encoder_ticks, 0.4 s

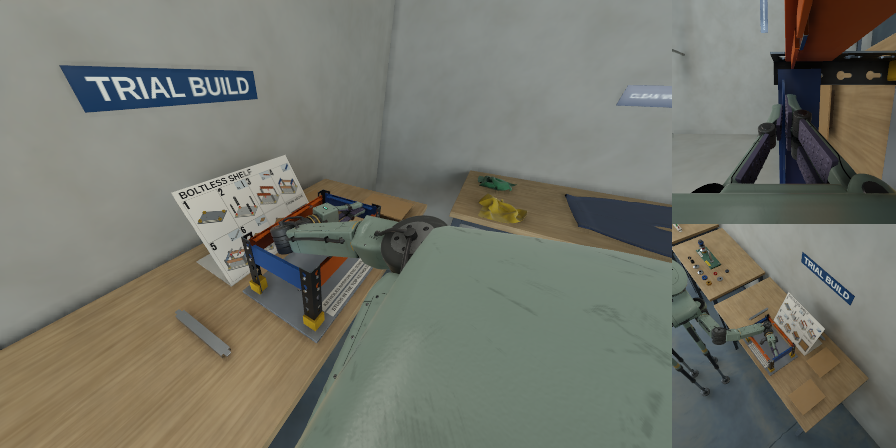R joints 94 111 -112 99 24 -104 24, 486 -625 176, -32 -95 2, 0 -2 -100, 3. Torso joints 616. Base. Head -57 33. Camera 202 -70 516, 46 -70 -54, -84 -55 0
3121,3310,778,3174,2323,861,2321,3,616,0,0,2048,1400,2426

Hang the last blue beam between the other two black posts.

3129,3310,789,3176,2344,866,2314,0,614,0,0,2048,1401,2426
